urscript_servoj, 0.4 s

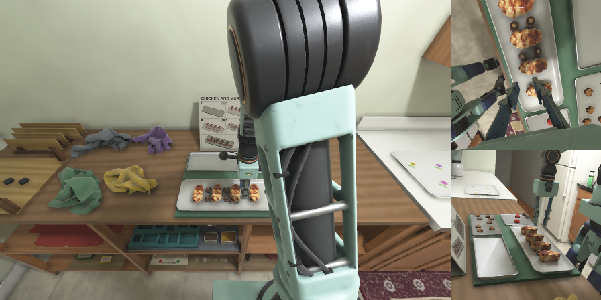R joints -39 21 -32 126 19 37 82, 402 67 986, 0 0 -100, 100 1 0, 36. Torso joints 427. Base. Camera 2 135 1569, 73 0 -68, 1 -100 0
servoj([-0.6722, 0.3750, -0.5631, 2.2018, 0.3381, 0.6428, 1.4320])
rq_move(188)
set_torso([0.427])
set_base([0.000, 0.000, 0.0000])

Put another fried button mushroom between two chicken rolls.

servoj([-0.3781, 0.3489, -0.6011, 2.2486, 0.3350, 0.6288, 1.0956])
